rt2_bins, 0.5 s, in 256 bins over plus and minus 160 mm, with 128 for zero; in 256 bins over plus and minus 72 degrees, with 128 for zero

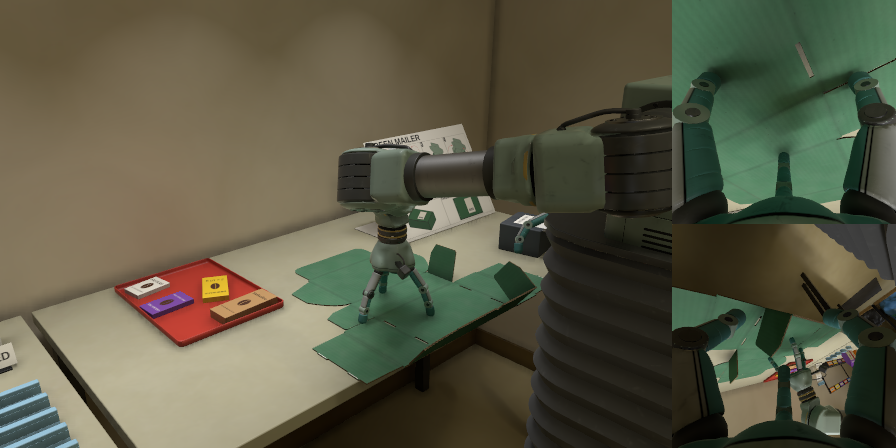R 336 -152 890, 17 53 -83, -10 85 52, 96, tips 0 -56 147, 49 28 146, -48 28 147. L 546 79 794, 0 0 -100, 2 100 0, 142, tips 0 83 146, 71 -41 147, -71 -41 147. Base. Camera -221 874 1367, 72 -61 -33, -65 -76 -3

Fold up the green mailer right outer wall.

0 114 93 61 116 96 123 84 128 128 128 128 128 128 128 128 128 128 128 128 128 128 128 16 128 128 128 128 128 128 128 128 128 128 128 128
